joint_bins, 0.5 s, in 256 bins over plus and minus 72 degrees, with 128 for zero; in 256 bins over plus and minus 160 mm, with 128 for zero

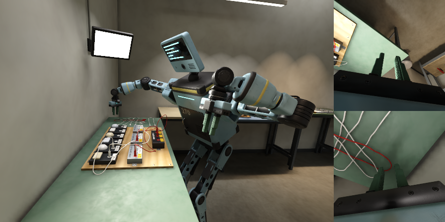R joints -31 113 21 53 125 -69 43, 442 -715 63, 1 0 -100, 95 31 1, 27. L joints 148 89 -95 127 -81 102 -139, 367 418 244, 20 1 -98, -3 100 0, 27. Torso joints 413. Base. Camera 826 845 443, -51 -83 -21, -86 52 5

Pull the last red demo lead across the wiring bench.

111 132 133 116 139 131 132 48 128 128 128 128 128 128 128 62 128 128 128 128
